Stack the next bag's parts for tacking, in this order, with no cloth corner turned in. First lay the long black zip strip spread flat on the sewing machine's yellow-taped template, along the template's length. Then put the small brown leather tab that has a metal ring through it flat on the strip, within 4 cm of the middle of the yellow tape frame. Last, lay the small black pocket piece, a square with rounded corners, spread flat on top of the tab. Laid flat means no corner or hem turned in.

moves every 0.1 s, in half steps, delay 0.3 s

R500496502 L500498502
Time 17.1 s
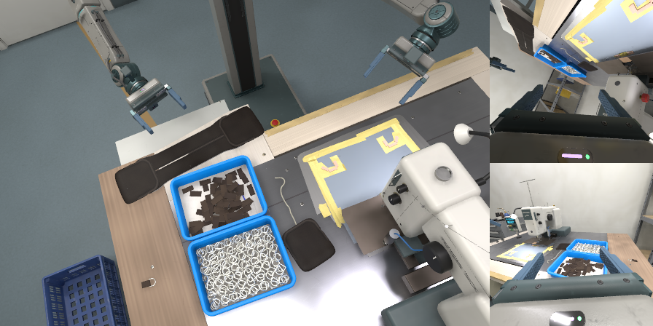C564 R418720390567507426426498433110e339686505 L568716401435550442575529441110e565703514

hold
R500498502
R496500494502502500500
R488504480506508498500
R475510460514516498500
R463516439520522496500
R448522421528530493500
R434528405534538489500
R422532395542544487500
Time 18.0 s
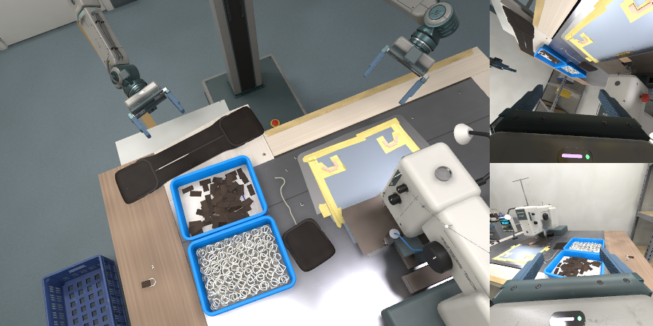C564 R415721386563510423422502437110e339686504 L568716401435550442575529441110e565703514

R412536390548550483500
R402538388554556479500
R396538390558562475500
R394538400563566471500
R396534414567568469500
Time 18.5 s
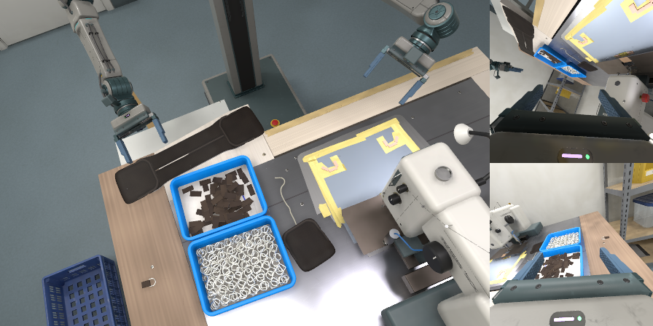C564 R400728365541528413409523464110e341688494 L568716401435550442575529441110e565703514

R403530434569568467500
R411524454573566465500
R426516475575562465500
R442506497577556463500
R460492517577548465500
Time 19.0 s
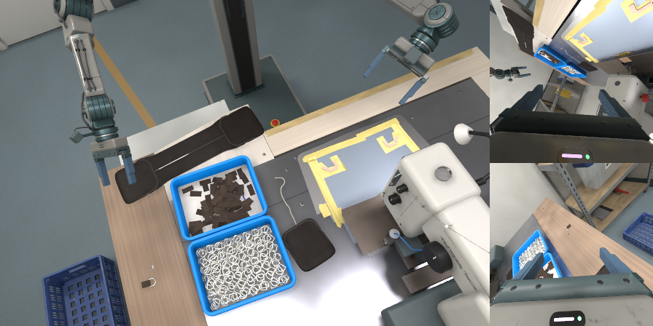C564 R379736346512561422415546524110e344687476 L568716401435550442575529441110e565703514

R475478532577538465500
R491464544575528465500
R501450552571518465500
R509436556567510465500
R513424556561504465500
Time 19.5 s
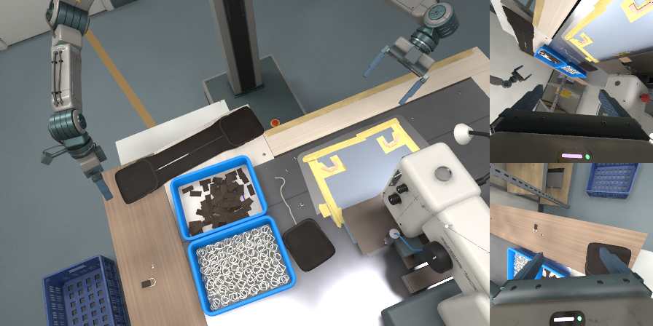C564 R368736347510592462445537574110e347682459 L568716401435550442575529441110e565703514

R515416554555500465500
R515414550547496465500
R513416546541494469500
R509420540534492473500
R505430534528492477500
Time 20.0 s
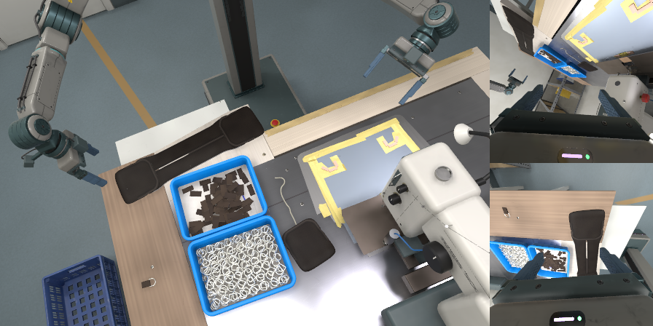C564 R370723357534594503456512589110e348674447 L568716401435550442575529441110e565703514

R502444526522494482500
R502460520514496488500
R502476512508498494500
hold
hold
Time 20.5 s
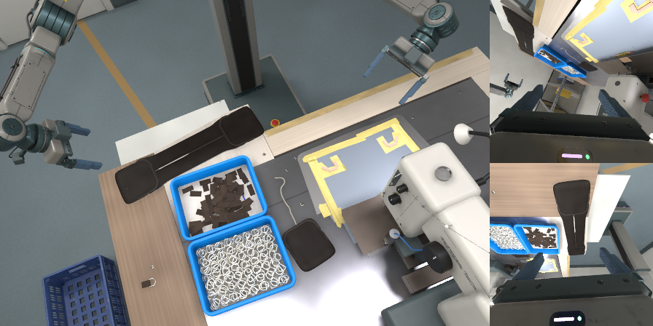C564 R372709364549584525453501588110e348669441 L568716401435550442575529441110e565703514

hold
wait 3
R502494506
hold
hold
hold
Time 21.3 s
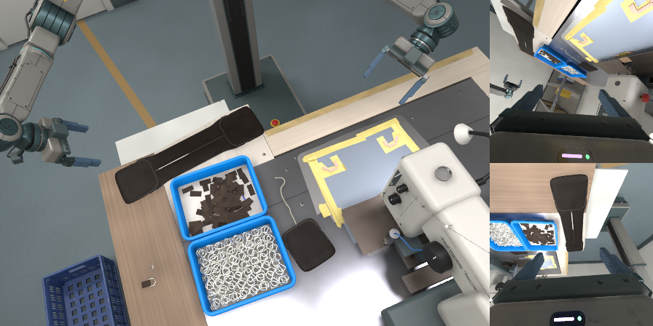C564 R372707364550582527453500588110e348668440 L568716401435550442575529441110e565703514

hold
hold
L502496504
R500500504
R502506504e504512496 Le502508496
R502512504e504520496 Le504514494
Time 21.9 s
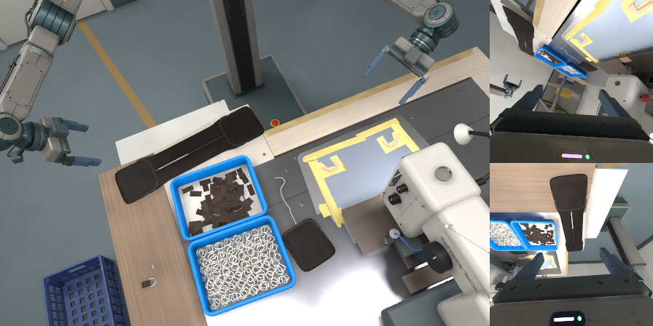C564 R372707365550582527453500588110e348668441 L568716401435550442575529441110e565703514

R502518504e504526496 Le504520494
R500522504e504528496 Le506524494
R500528504e504532496 Le506526492
R500532504e506538496 L500496502e508530492
R502536504e506542496 Le508534490
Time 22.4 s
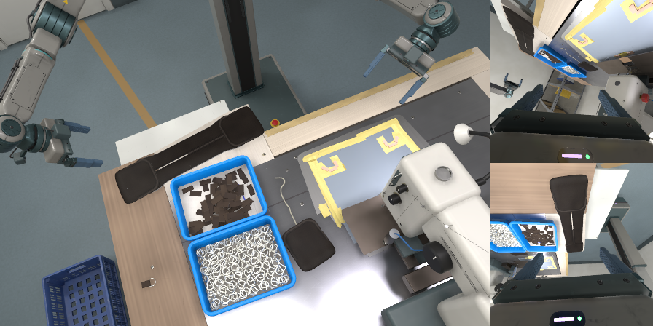C564 R372710365550582527453500588110e348671441 L568716401435550442575529441110e566705514

R502540504e506546496 Le510536490
R502544502e506550496 Le512540490
R500548502e506552496 Le512542488
R500550502e506556496 Le512542486
R500552504e506556496 Le514542486
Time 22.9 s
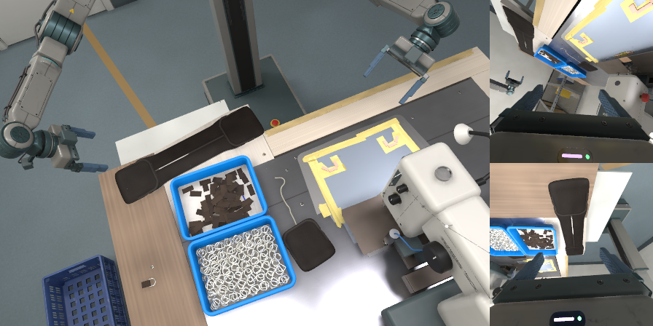C564 R372718365550582527453500588110e348678441 L568716401435550442575529441110e567712513

R502554504e506556496 Le514542486
R502554504e506558496 Le514540486
R502556504e506558496 Le514540484
R500556504e506558496 Le514540482
R500556502e506558496 Le514540482
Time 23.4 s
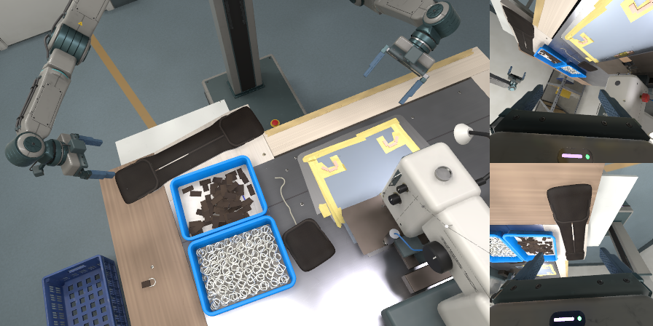C564 R372729365550582527453500588110e348689441 L568716401435550442575529441110e570720511

R500554502e506558496 Le514540482
R502552502e506558496 Le514538480
R502550504e506556496 Le514538480
R502548504e504556496 Le514536480
R502546504e504554496 Le514536480
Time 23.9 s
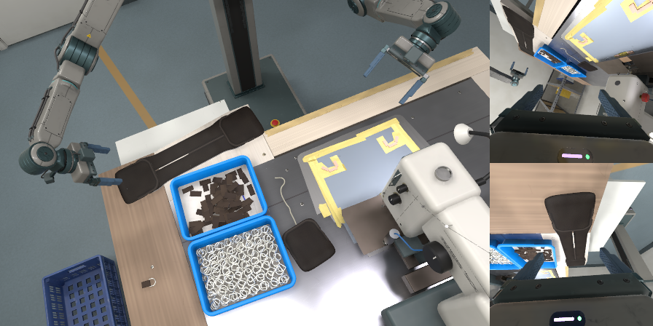C564 R372741365550582527453500588110e348701441 L568716401435550442575529441110e573729508

R500542504e502552496 Le512536480
R500538502e502550496 Le512534480
R500534502e504544496 L502498504e510528482
R500530502e504536496 Le508524484
R502524504e504530496 Le506518488
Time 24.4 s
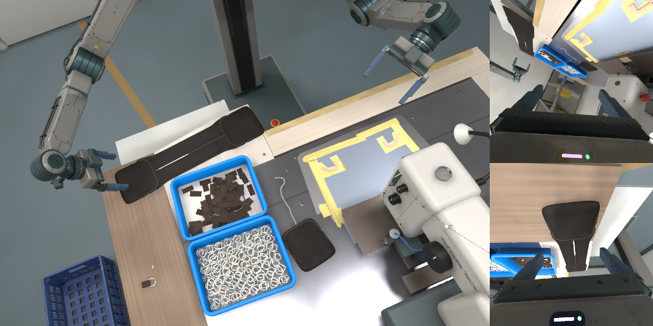C564 R372752365550582527453500588110e348712441 L568716401435550442575529441110e575737504

R502520504e506526496
R502514504e506520496 L500500502
R500510502e506514496
hold
hold
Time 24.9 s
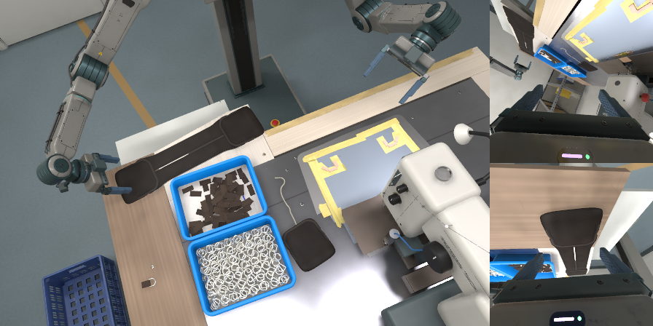C564 R372758365550582527453500588110e348719441 L568716401435550442575529441110e577742501

hold
hold
hold
R502498504500500500474
R502512506
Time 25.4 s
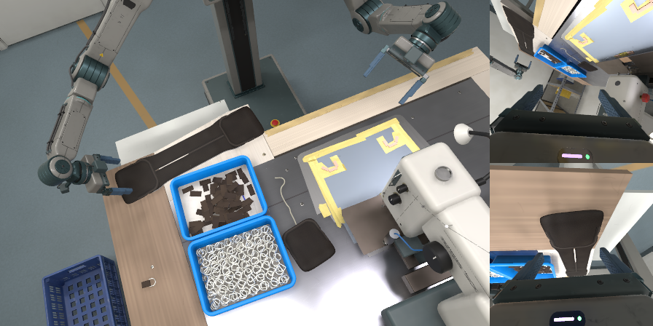C564 R372759365550582527453500588110e348721441 L568716401435550442575529441110e578743501

R502526508500498498500
R500538510
R500542510
R502530510
hold
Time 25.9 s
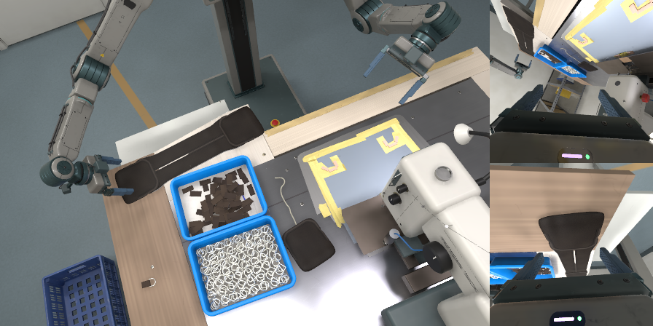C564 R372762365550582527452500588107e348721441 L568716401435550442575529441110e578743501

R500500506
hold
R500496502
R500500502
R502502502
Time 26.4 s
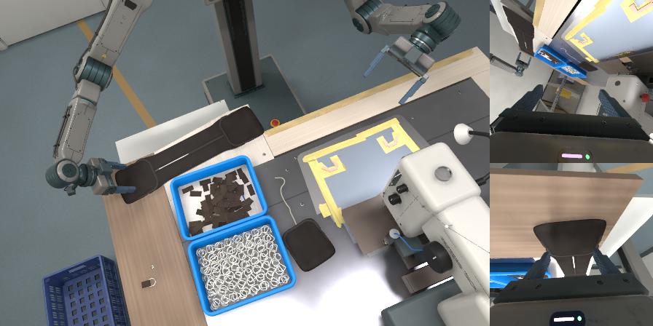C564 R372767366551582528452500588084e349723442 L568716401435550442575529441110e578743501

hold
hold
hold
R500496502
hold
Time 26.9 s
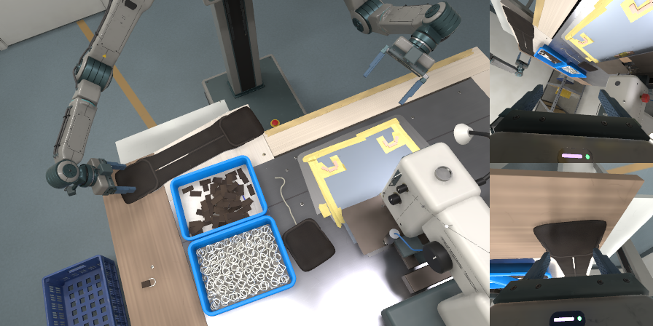C564 R372767366551582527452500588084e349724442 L568716401435550442575529441110e578743501

R500500502
R500502502
hold
R502500502
R502500504
R502500504
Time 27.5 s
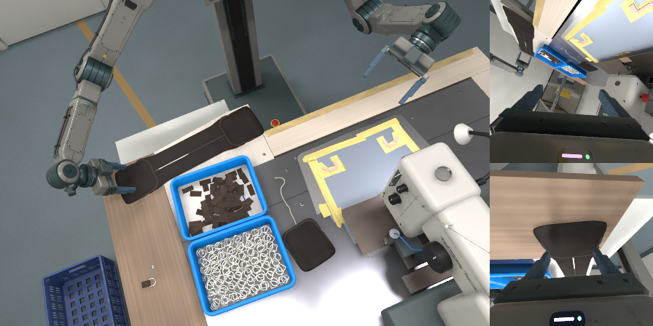C564 R372768366551582528452500588084e349724442 L568716401435550442575529441110e578743501

hold
R500498502
hold
hold
hold
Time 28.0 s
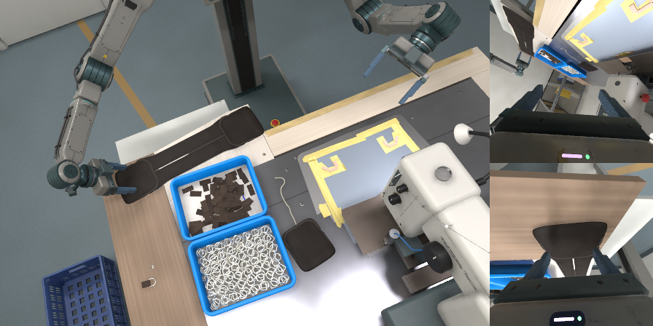C564 R372769366551582527452500588084e349724442 L568716401435550442575529441110e578743501

hold
hold
R502500502
R502502502
hold
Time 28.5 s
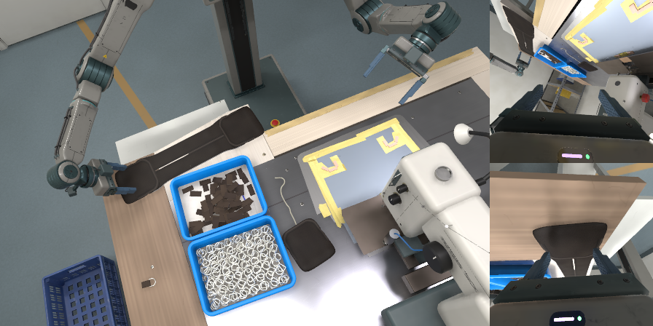C564 R372769366551582527452500588084e350724442 L568716401435550442575529441110e578743501

R500500504
R500500504
R500500504
hold
R502498502
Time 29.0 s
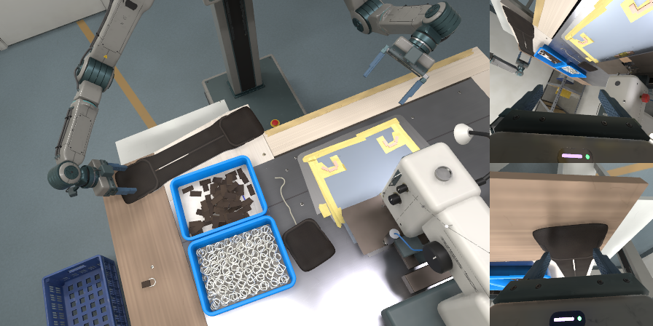C564 R372770366551582528452500588084e350724442 L568716401435550442575529441110e578743501

hold
hold
hold
hold
R500498502
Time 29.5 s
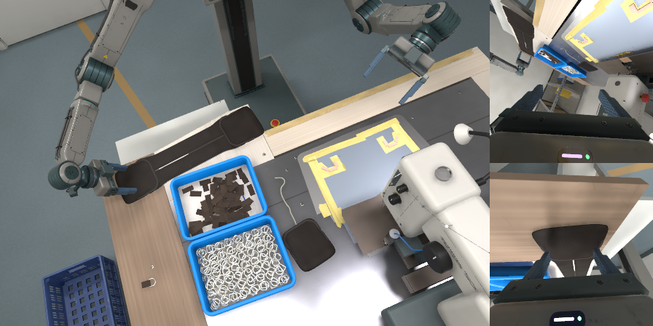C564 R372770366551582527452500588084e350724442 L568716401435550442575529441110e578743501

R500502502
hold
R502502502
hold
R502500504
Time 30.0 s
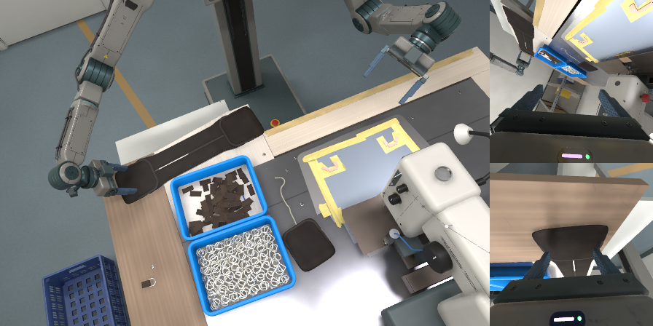C564 R372770366551582527452500588084e350724442 L568716401435550442575529441110e578743501

R500500504
hold
hold
hold
hold
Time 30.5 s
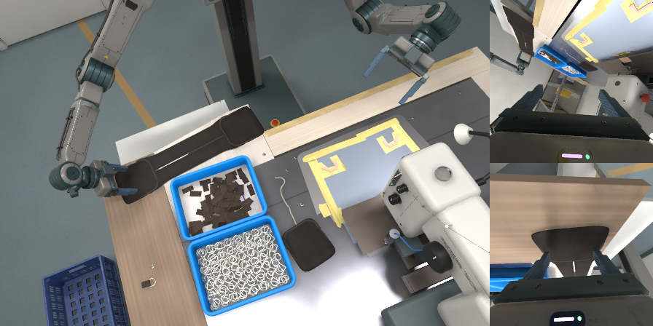C564 R372771366551582527452500588084e350725442 L568716401435550442575529441110e578743501

R502498502
R502500502
R502502502
hold
R500500502
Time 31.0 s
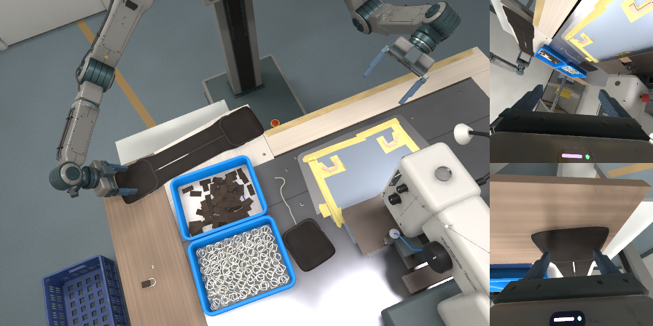C564 R372771366551582527452500588084e350725442 L568716401435550442575529441110e578743501

R500500502
R500500504
hold
hold
hold
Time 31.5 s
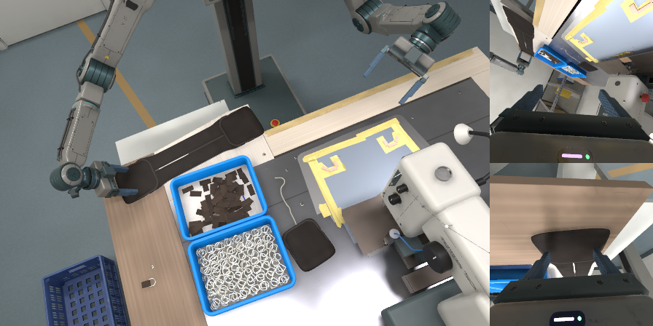C564 R372772366551582527452500588084e351725442 L568716401435550442575529441110e578743501

hold
R500496502500500500460
R500496502500500500460
R502496502500500500460
hold
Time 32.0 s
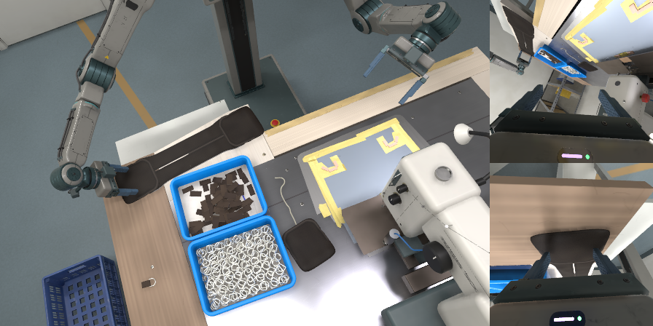C564 R372773366551582527452500588084e351725442 L568716401435550442575529441110e578743501

R502496502500500500460
R500496502500500500460
R500498502500500500460
R500498502500500500466
hold
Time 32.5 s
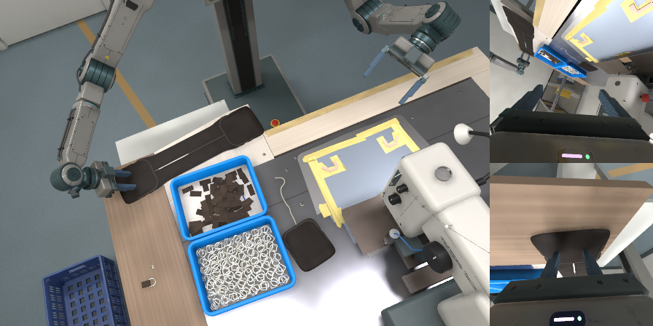C564 R372772366551582528452500588044e351725442 L568716401435550442575529441110e578743501

hold
R502498504
hold
hold
hold
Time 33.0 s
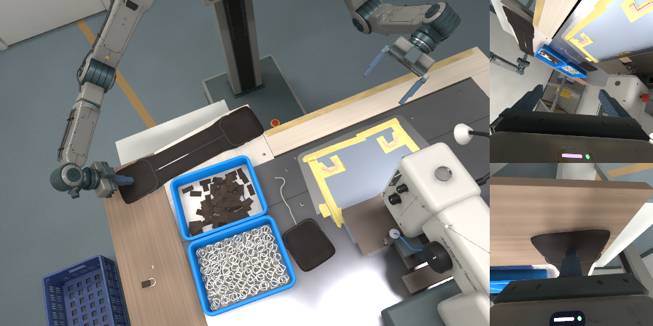C564 R372773366551582528452500588000e351725442 L568716401435550442575529441110e578743501

hold
R500488502498500500510
R500480502498500500520
R500474500
R500474502500502502540
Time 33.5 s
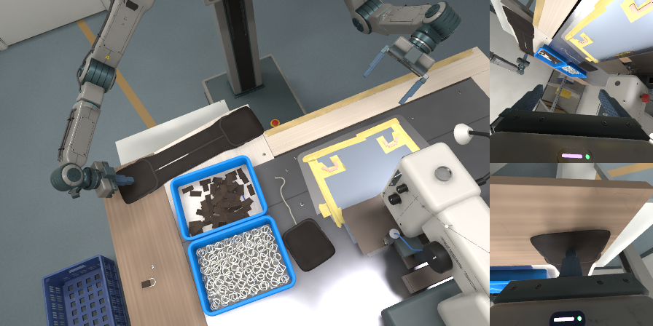C564 R372773366551582528452500588000e351725442 L568716401435550442575529441110e578743501

R500478500500502502529
R500482502500502500536
hold
hold
R502494502
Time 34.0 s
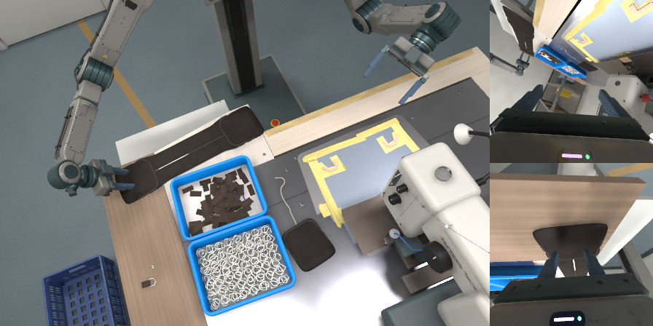C564 R372769366550582527453500588059e350724442 L568716401435550442575529441110e578743501

R502494502500500500518
hold
hold
hold
hold
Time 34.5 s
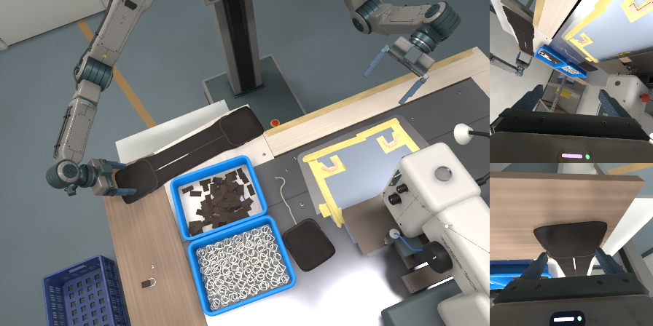C564 R372768366551582527453500588095e349724442 L568716401435550442575529441110e578743501

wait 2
R500500502
R500506502500498502500
R500514504
R500516504
R502508504
hold
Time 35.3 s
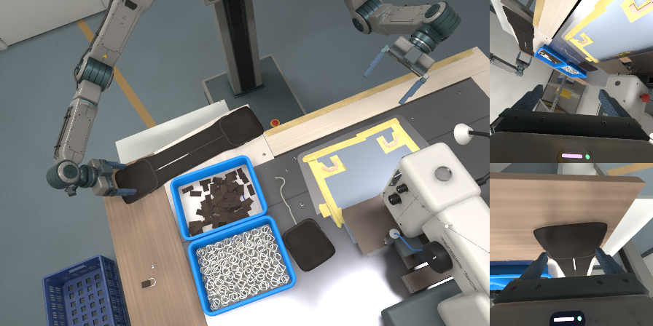C564 R372769366550582527453500588095e350724442 L568716401435550442575529441110e578743501

hold
R500496502
R500496502
R500498502
R500502502
